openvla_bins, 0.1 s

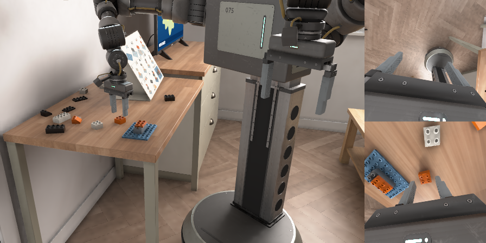R -246 -40 1258, -3 92 39, -83 -24 51, 50. L 219 -44 641, -2 92 40, -69 -30 66, 110. Base. Camera 516, 2 -92 -40

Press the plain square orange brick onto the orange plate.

128 133 130 128 128 128 115 128 128 128 128 128 128 255 128 128 128
